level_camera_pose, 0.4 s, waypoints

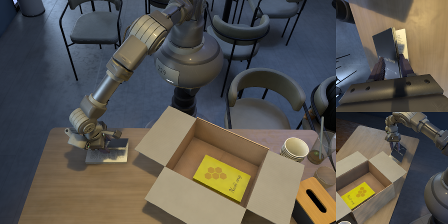R -220 898 605, 16 96 23, 2 23 -97, 41. Camera 1723, 2 75 66, 100 -3 0
R445724401516596523502523403041

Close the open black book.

R445733396513592537502537407041
